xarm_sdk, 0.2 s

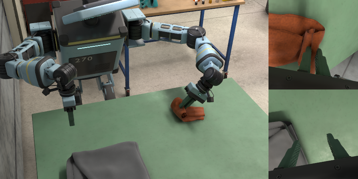R 598 -194 164, 9 -1 -100, -99 6 -9, 61. L 539 349 48, -8 -64 -77, -12 -76 64, 11. Base. Camera 1702 -267 1091, -77 24 -59, 30 95 0
right.set_servo_cartesian([597.7, -194.4, 163.9, -174.7, -0.1, -93.7])
right.set_gripper_position(471)
left.set_servo_cartesian([539.3, 348.6, 48.2, 140.0, -0.7, -8.1])
left.set_gripper_position(84)
base.move(0.0, 0.0, 0.0)

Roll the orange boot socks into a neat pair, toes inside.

right.set_servo_cartesian([597.6, -194.1, 163.7, -174.7, -0.1, -93.7])
left.set_servo_cartesian([540.6, 352.3, 44.9, 132.9, -0.6, -9.0])
left.set_gripper_position(61)
